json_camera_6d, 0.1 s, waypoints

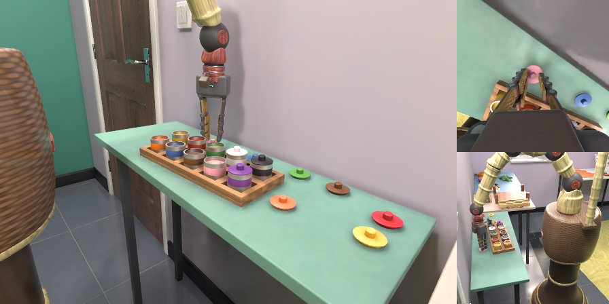R -48 -54 821, -4 94 35, 98 11 -19, 27. Camera 275, 4 -94 -35
{"arm": {"position": [-0.048, -0.054, 0.821], "rotation": [0.217, -0.331, 0.918, 0.975, 0.110, -0.191], "gripper": 0.027}}

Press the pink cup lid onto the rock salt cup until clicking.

{"arm": {"position": [-0.048, -0.049, 0.823], "rotation": [0.217, -0.332, 0.918, 0.975, 0.111, -0.191], "gripper": 0.010}}
